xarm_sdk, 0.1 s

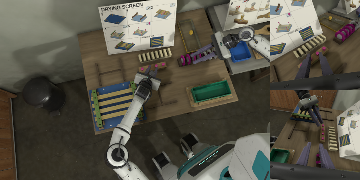R 546 -284 975, 25 68 -69, 94 -34 0, 30. L 640 -88 894, 45 -61 -65, -80 -60 0, 29. Base. Camera 366 203 1921, 21 -13 -97, -54 -84 -1
right.set_servo_cartesian([546.3, -284.2, 974.6, 179.7, -46.6, 70.4])
right.set_gripper_position(197)
left.set_servo_cartesian([639.8, -87.9, 893.6, 179.7, -49.5, -52.9])
left.set_gripper_position(191)
base.move(0.0, 0.0, 0.0)

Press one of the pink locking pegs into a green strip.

right.set_servo_cartesian([546.4, -284.0, 974.6, 179.7, -46.7, 70.4])
left.set_servo_cartesian([640.7, -133.0, 893.5, 180.0, -50.0, -57.1])
base.move(-0.1, 0.0, 0.0)
